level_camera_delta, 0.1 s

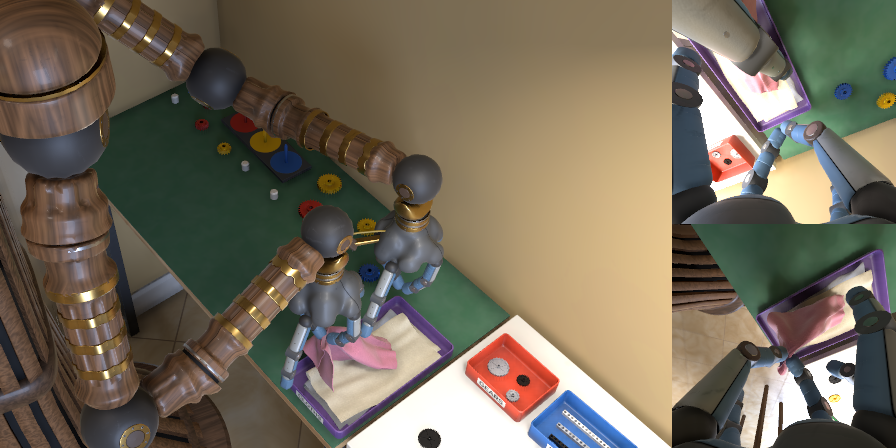R 16 1349 918, 0 100 0, 84 0 -54, 1, tips 0 -6 175, 116 0 177, 3 15 174, -115 0 177. L 163 1349 1035, 0 100 0, -84 0 54, 0, tips 0 7 179, 135 0 166, 0 -9 179, -133 0 168. Base. Camera 2297, 2 75 66, 100 -3 0

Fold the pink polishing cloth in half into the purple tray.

R500500500500500500499t500504497i500500500m498492496r500500500 L500500500t500497498i496500503m500505497r501500501 B500500500
